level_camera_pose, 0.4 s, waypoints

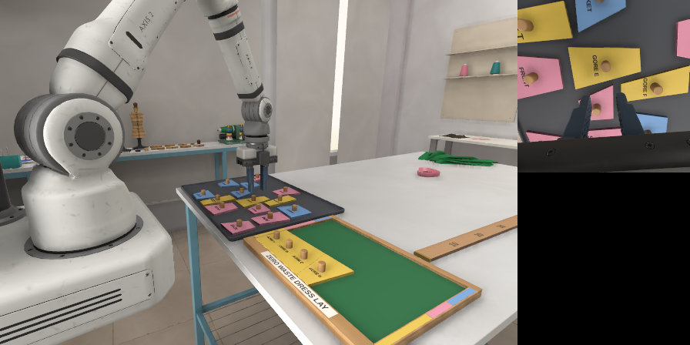R -5 254 795, 0 100 0, 88 0 48, 30. Base. Camera 318, 0 25 97, 100 0 0
R499563449500600500588500548030 B500500500

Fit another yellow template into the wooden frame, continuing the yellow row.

R496568457500600501588500548030
